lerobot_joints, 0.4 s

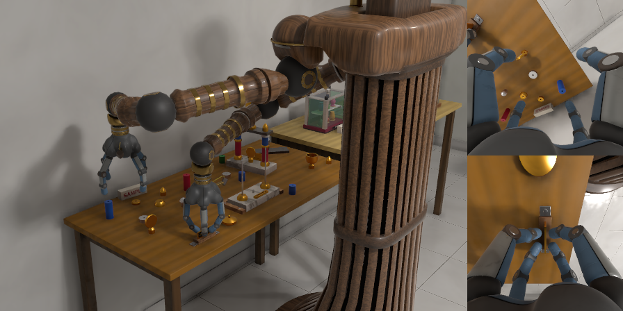R joints -24 61 -91 77 62 -83 -33, 373 363 761, 0 0 -100, -71 71 0, 28, tips 0 -24 179, 24 0 179, 0 23 179, -24 0 179. L joints 74 85 -102 101 83 -79 -57, 623 504 918, 0 0 -100, -9 100 0, 157, tips 0 91 179, 88 0 179, 0 -85 179, -87 0 179. Torso joints 353. Base. Camera -878 1619 1713, 62 -70 -36, -75 -66 -1
{"right_j1.pos": -23.7, "right_j2.pos": 61.4, "right_j3.pos": -90.9, "right_j4.pos": 76.9, "right_j5.pos": 62.0, "right_j6.pos": -82.9, "right_j7.pos": -32.6, "right_grip.pos": 14, "right_thumb_x.pos": 0.0, "right_thumb_y.pos": -24.0, "right_thumb_z.pos": 179.2, "right_index_x.pos": 23.7, "right_index_y.pos": 0.0, "right_index_z.pos": 178.7, "right_middle_x.pos": 0.0, "right_middle_y.pos": 23.4, "right_middle_z.pos": 179.0, "right_ring_x.pos": -23.8, "right_ring_y.pos": 0.0, "right_ring_z.pos": 178.9, "left_j1.pos": 73.9, "left_j2.pos": 85.0, "left_j3.pos": -101.6, "left_j4.pos": 101.1, "left_j5.pos": 82.6, "left_j6.pos": -79.5, "left_j7.pos": -56.7, "left_grip.pos": 80, "left_thumb_x.pos": 0.0, "left_thumb_y.pos": 91.3, "left_thumb_z.pos": 178.9, "left_index_x.pos": 87.6, "left_index_y.pos": -0.1, "left_index_z.pos": 179.3, "left_middle_x.pos": 0.1, "left_middle_y.pos": -85.4, "left_middle_z.pos": 178.9, "left_ring_x.pos": -86.5, "left_ring_y.pos": -0.1, "left_ring_z.pos": 179.0, "t1.pos": 353.5, "forward.pos": 0.0, "left.pos": 0.0, "turn_left.pos": 0.0}

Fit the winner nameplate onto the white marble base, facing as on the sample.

{"right_j1.pos": -23.8, "right_j2.pos": 61.0, "right_j3.pos": -91.0, "right_j4.pos": 76.4, "right_j5.pos": 61.6, "right_j6.pos": -82.4, "right_j7.pos": -32.7, "right_grip.pos": 15, "right_thumb_x.pos": 0.0, "right_thumb_y.pos": -24.4, "right_thumb_z.pos": 179.4, "right_index_x.pos": 23.5, "right_index_y.pos": 0.0, "right_index_z.pos": 179.0, "right_middle_x.pos": 0.0, "right_middle_y.pos": 23.7, "right_middle_z.pos": 179.1, "right_ring_x.pos": -23.5, "right_ring_y.pos": 0.0, "right_ring_z.pos": 179.0, "left_j1.pos": 73.9, "left_j2.pos": 85.0, "left_j3.pos": -101.6, "left_j4.pos": 101.1, "left_j5.pos": 82.6, "left_j6.pos": -79.5, "left_j7.pos": -56.7, "left_grip.pos": 65, "left_thumb_x.pos": 0.0, "left_thumb_y.pos": 77.8, "left_thumb_z.pos": 178.9, "left_index_x.pos": 70.7, "left_index_y.pos": -0.1, "left_index_z.pos": 179.3, "left_middle_x.pos": 0.1, "left_middle_y.pos": -66.2, "left_middle_z.pos": 178.8, "left_ring_x.pos": -67.7, "left_ring_y.pos": -0.1, "left_ring_z.pos": 179.0, "t1.pos": 353.5, "forward.pos": 0.0, "left.pos": 0.0, "turn_left.pos": 0.0}
